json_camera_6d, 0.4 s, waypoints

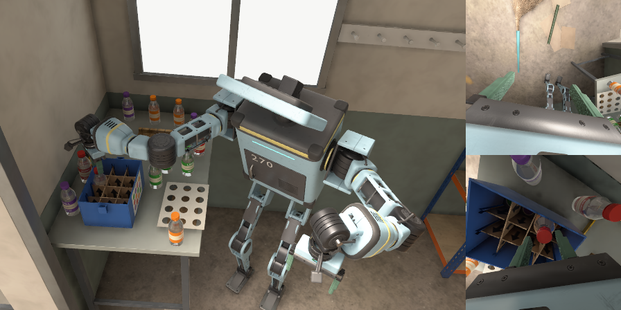R -546 49 1510, -7 75 66, -62 -55 56, 47. L 204 321 985, -7 74 66, -85 -39 35, 110. Base. Camera 1255, 7 -75 -66
{"right": {"position": [-0.546, 0.049, 1.510], "rotation": [-0.779, 0.368, -0.507, -0.622, -0.550, 0.557], "gripper": 0.047}, "left": {"position": [0.204, 0.321, 0.985], "rotation": [-0.523, 0.539, -0.660, -0.849, -0.394, 0.351], "gripper": 0.110}, "base": [0.000, 0.000, 0.000]}

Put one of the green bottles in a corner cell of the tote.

{"right": {"position": [-0.439, 0.011, 1.533], "rotation": [-0.780, 0.369, -0.506, -0.622, -0.553, 0.555], "gripper": 0.053}, "left": {"position": [0.205, 0.321, 0.985], "rotation": [-0.523, 0.539, -0.660, -0.849, -0.394, 0.351], "gripper": 0.110}, "base": [0.000, 0.000, 0.000]}
